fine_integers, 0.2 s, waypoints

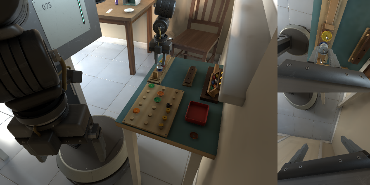R 480 -370 272, 0 0 -100, 88 47 0, 110. L 378 324 63, 0 0 -100, 100 7 0, 31. Camera 696 -455 588, -39 64 -66, 88 48 -5
48028,-36952,27240,-16232,-26889,-11,11000,37794,32417,6330,21369,23006,17,3101

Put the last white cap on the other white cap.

48023,-36955,27235,-16233,-26888,-11,11000,37804,32416,5617,21365,23001,32,37
